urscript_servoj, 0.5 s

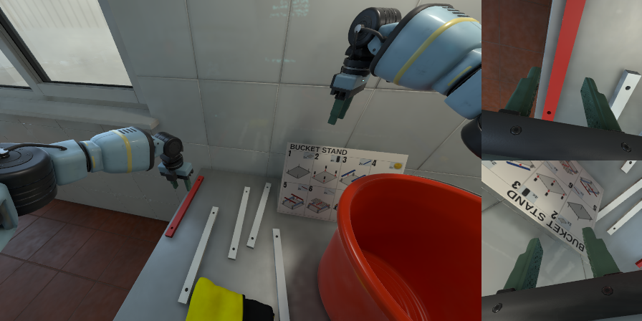R joints 130 25 -92 45 -82 106 158, 637 -292 404, 0 0 -100, -67 74 0, 48. L joints 113 27 -114 64 101 -69 -158, 615 242 111, 0 0 -100, -21 -98 0, 48. Torso joints 444. Base. Head 0 40. Camera 177 0 616, 77 0 -64, 0 -100 0
servoj([2.2760, 0.4388, -1.6081, 0.7790, -1.4361, 1.8443, 2.7644]) # right
rq_move(144) # right
servoj([1.9751, 0.4782, -1.9891, 1.1204, 1.7689, -1.2120, -2.7534]) # left
rq_move(143) # left
set_torso([0.444])
set_base([0.000, 0.000, 0.0000])
set_head([0.0014, 0.6966])

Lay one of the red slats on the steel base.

servoj([2.2797, 0.4389, -1.6074, 0.7794, -1.4361, 1.8464, 2.7649]) # right
rq_move(143) # right
servoj([1.8280, 0.4100, -2.0086, 0.9779, 1.7489, -1.0975, -2.7977]) # left
set_torso([0.443])
set_base([0.000, 0.000, -0.0001])
